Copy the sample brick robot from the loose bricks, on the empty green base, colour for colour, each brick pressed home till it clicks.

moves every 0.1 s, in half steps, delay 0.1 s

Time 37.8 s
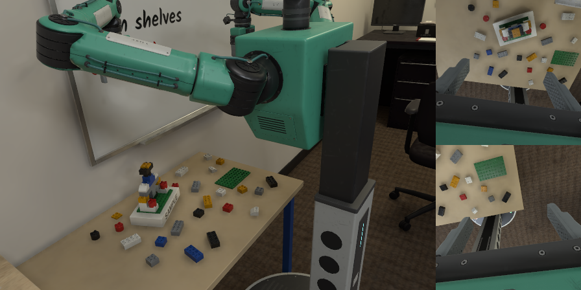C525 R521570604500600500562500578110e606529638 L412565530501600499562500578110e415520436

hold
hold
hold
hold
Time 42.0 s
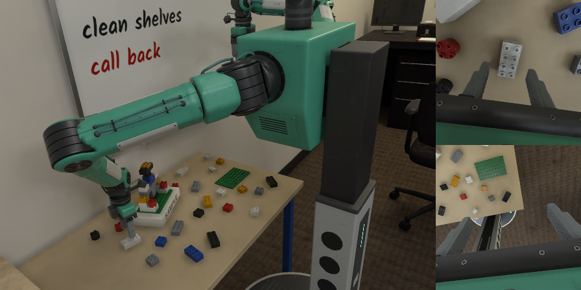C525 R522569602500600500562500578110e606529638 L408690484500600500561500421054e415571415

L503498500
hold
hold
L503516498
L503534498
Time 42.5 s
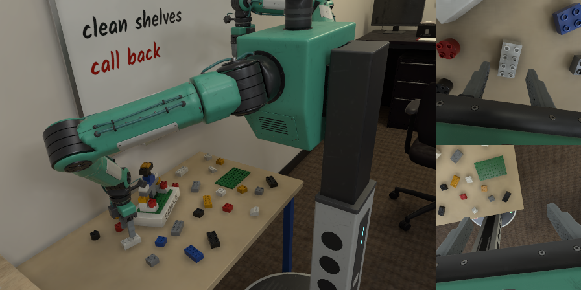C525 R522569602500600500562500578110e606529638 L408690484500600500562500421054e415571415

L503542498
L500538500
L502528499
L502516499
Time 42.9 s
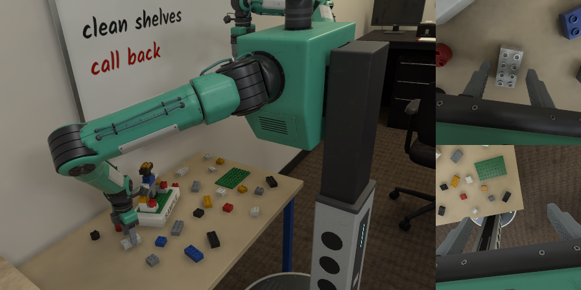C525 R522569602500600500562500578110e606529638 L409698484500600500562500421054e415576418

L502506499
hold
hold
L502498499500500500460
L502498499500500500460
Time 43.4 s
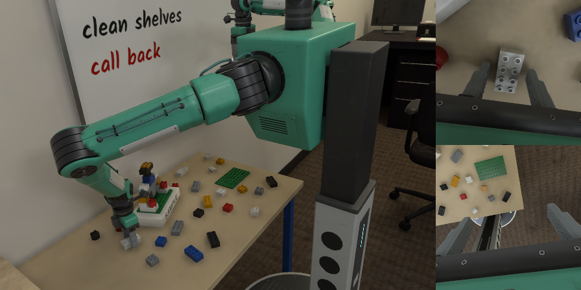C525 R522569602500600500562500578110e606529638 L409700484500600500562500421054e415578419

L502498499500500500460
L502498499500500500467
hold
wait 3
L503476500
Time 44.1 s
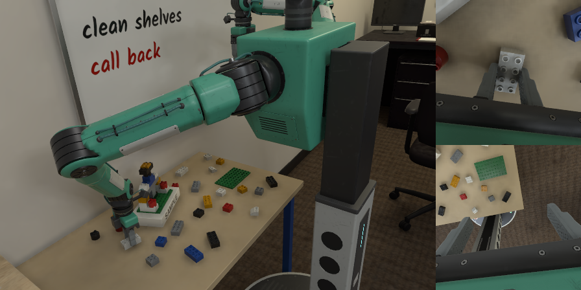C525 R522569602500600500562500578110e606529638 L409700484500600500562500421031e415578419

L508452504500498500500
L525440513500484500500e497474490
L547438525500470500500e496478498
L569450538500462500500e496494511
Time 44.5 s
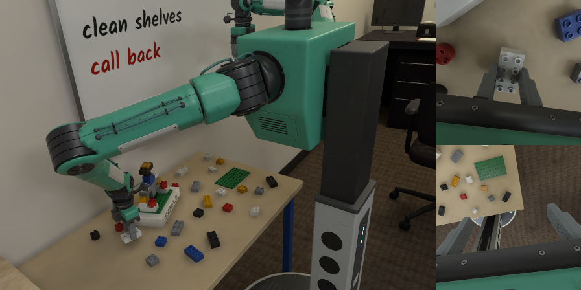C525 R521569602500600500562500578110e606529638 L411692485500600500565500424031e415573416

L584466547500460500500e493506528
L590482552500462500500
L590492552499462498500
L590498552499460498500
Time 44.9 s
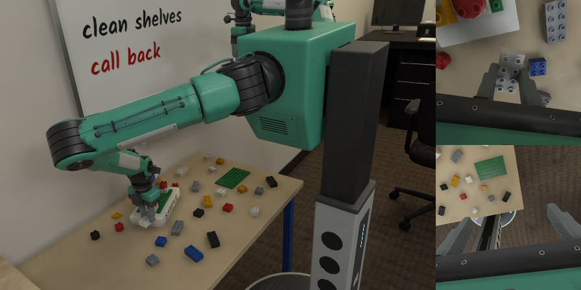C525 R522569602500600500562500578110e606529638 L427684495499600500584501446031e414574421

L588502553502460499500
L586502557502462499500
L584502561500462500500e505544576
L583504565500462500500e509544581
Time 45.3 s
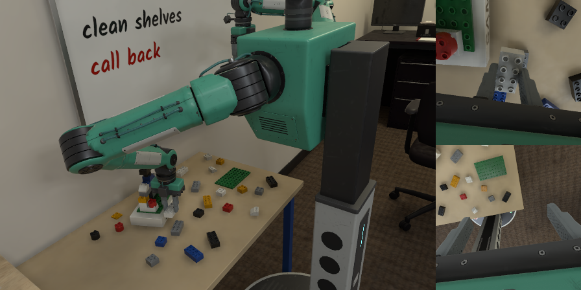C525 R522569602500600500562500578110e606529638 L446684507500600500596500473031e414583433

L578504569502460499500e516548581
L573504573502460499500
L570502575500462500500
L565502579500462500500
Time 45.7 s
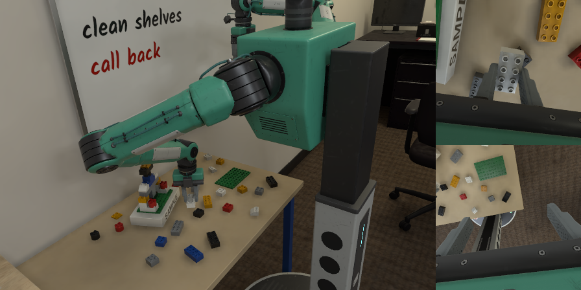C525 R522570603500600500562500578110e606529638 L463686523500600500600500502031e417593450

L561502584503460500500e537542585
L557504585503460500500e540536585
L554504587500462500500
L551504587500462500500
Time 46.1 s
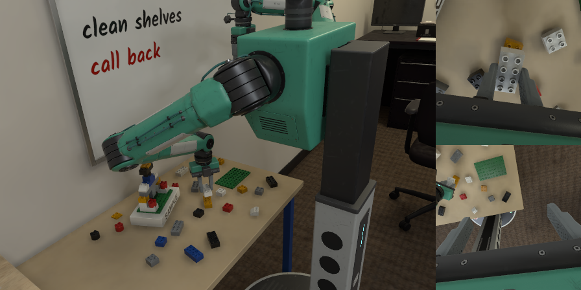C525 R522569603500600500562500578110e606529638 L477686541500600500595500532031e425603469

L548504589503462500500
L548508589503462500500
L548512586502462499500e563524576
L542520571502462499500
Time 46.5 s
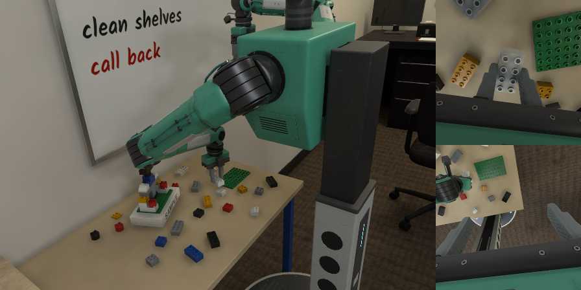C525 R522570603500600500562500578110e606529638 L488688561500600500582500558031e438611485

L531526557503462500500
L517528529501468502500
L504522509501476502500
L499514498502486499500
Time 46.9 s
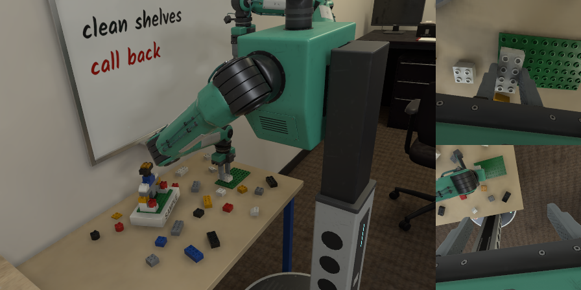C525 R522570603500600500562500578110e605529638 L495694574500600499561500579031e450616495

hold
hold
hold
hold
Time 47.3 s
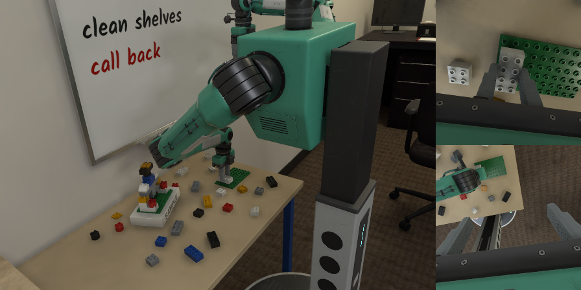C525 R522569603500600500562500578110e605529638 L495695574501600500558500581031e450617495

hold
L499498496
hold
L499498496
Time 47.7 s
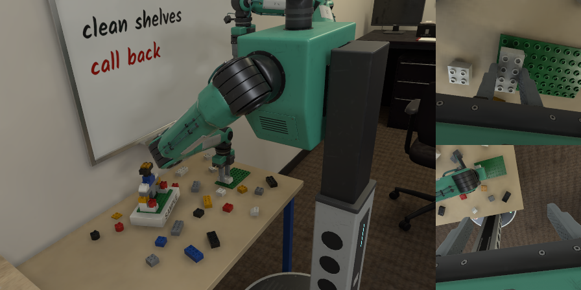C525 R522570603500600500562500578110e605529638 L495695574501600500558500581031e450617495

hold
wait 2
L502502493
L503506490
L502508493
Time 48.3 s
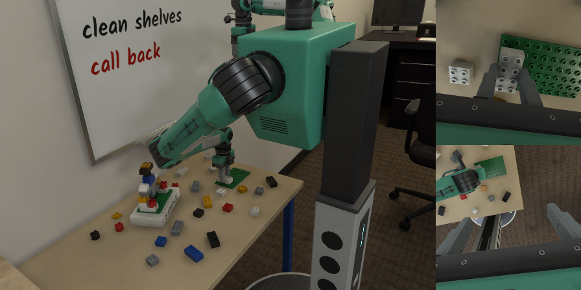C525 R522570603500600500562500578110e605529638 L495696573501600500558500581031e450617494

L500506497
L502504499
L500504497
L500508497
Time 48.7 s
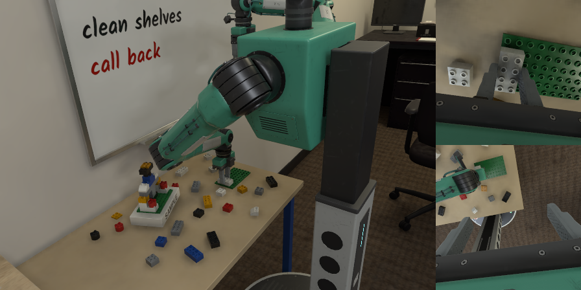C525 R522569603500600500562500578110e605529638 L495697573501600500558500581031e450618494

L500514497500500500500
L500518497
L500522497
hold
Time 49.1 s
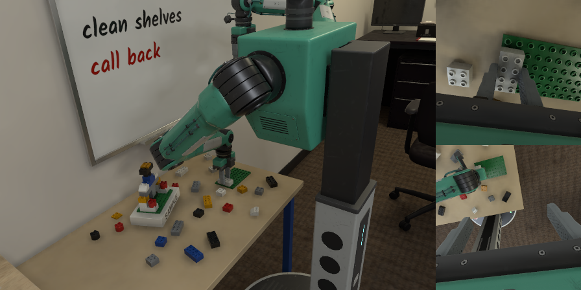C525 R522569602500600500562500578110e605529638 L495698573500600500558500581031e451618494

hold
L500508497
L499500496
L500498497
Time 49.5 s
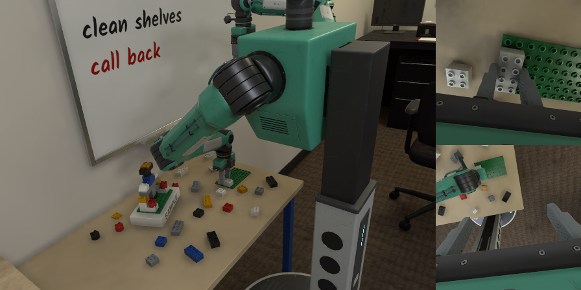C525 R522570603500600500562500578110e605529638 L495699573500600500558500581031e451619494

hold
hold
hold
hold
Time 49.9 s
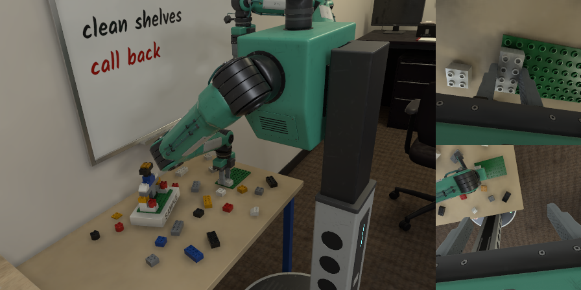C525 R522569603500600500562500578110e605529638 L495699573500600500558500581031e451619494

L500498497500500500513
hold
hold
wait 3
R489508496498514501460 L498480497e491488504
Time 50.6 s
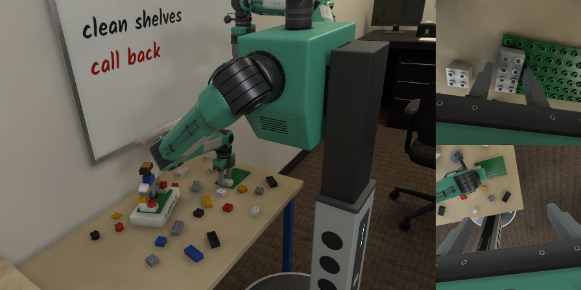C525 R522569603500600500562500578110e605529638 L495699573500600500558500581044e451619494

R475522497497528502460 L494462492500502500500e480480500
R465548497497534502460 L482452476500514500500e463476485
R459572496496534505468 L469452456500528500500e449472469
R457586493496534505500 L456456443500534500500e439466456
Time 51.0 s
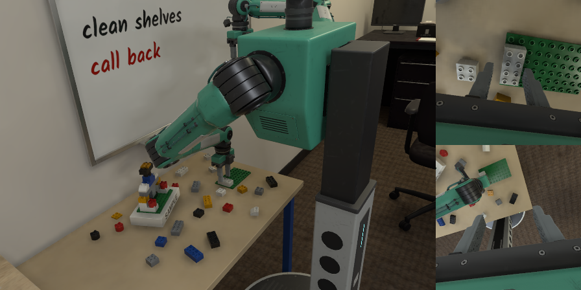C525 R517575603498600498575502566070e602530639 L493692571500600500562500579044e446615492

R458592494498534504500 L452460436500534500500e441464449
R459594496499534506500 L451464432500534500500e443464445
R459594496498534507500 L451466432500534500500e446462443
R458596497498534507500 L451468432498536501500
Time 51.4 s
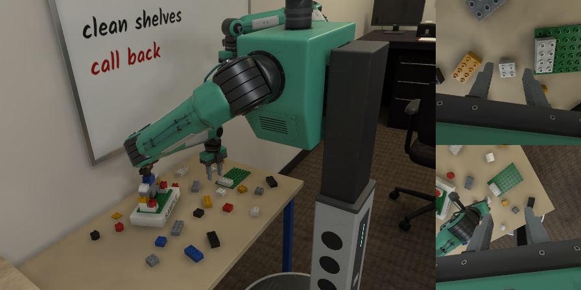C525 R508595602495600497589506545046e595535641 L483683558500600501580500560044e433607481

R459596499499534506500 L448470432498536501500
R460596498499534506500 L447472430499534498500
R458594497500534507500e452538504 L448476432499534498500
R459596496500534507500e450538500 L448482432498534501500e466456435
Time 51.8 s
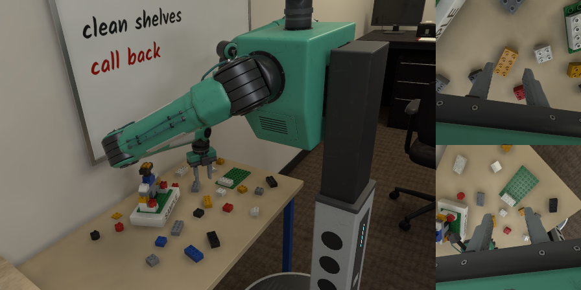C525 R498616603490599498597510521046e585543643 L472677543500600500593500537044e423599467

R460594498500534507500e449546499 L452492434498534501500
R460594500500534507500e448550497 L464506449500528500500
R460596500500534507500e447552493 L479518469500522500500e496492478
R460596500500534507500 L489514486e500500490
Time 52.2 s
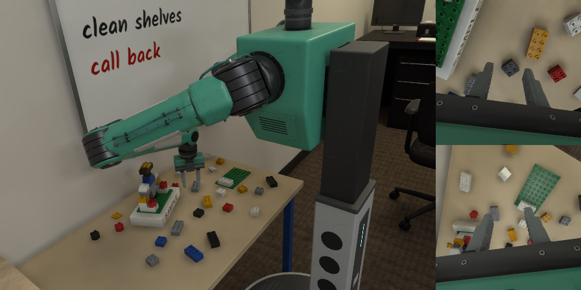C525 R489637603486599501599514495046e574552642 L462675530500600500599500514044e417591453

R460596500502534506500 L496506495500504500500
R457594500502534506500
R457596500503534508500
R457594500503534508500
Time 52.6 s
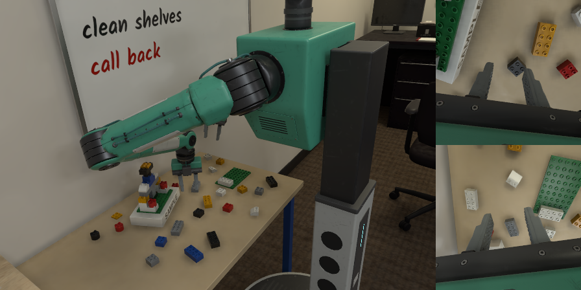C525 R480659603483598505594518471046e563565640 L460678528500600500600500508044e417591451

R457592500502532506500
R454592500502520503500e446562466
R452588499e441554462 L502498499
R432564499
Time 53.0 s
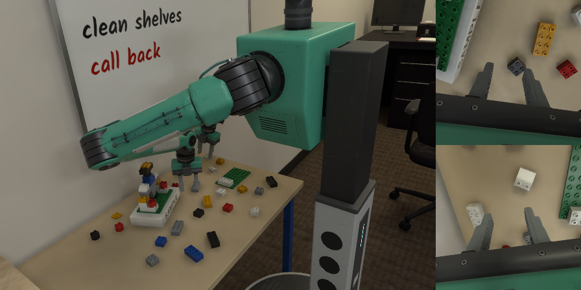C525 R471680604481598510585521452046e552579633 L460678528500600500600500508044e417591451

R412536499
R408514498
R417502500
R437498500
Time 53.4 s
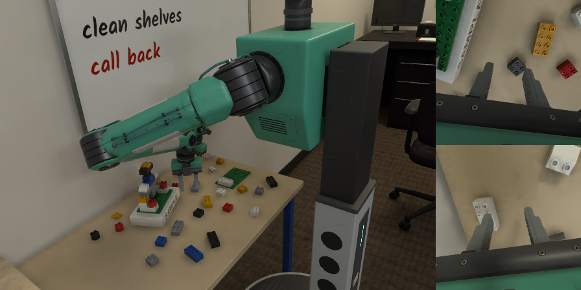C525 R454690604482598511585521452046e538587624 L460678528500600500600500508044e417592451

R459498499
R480498500
hold
hold
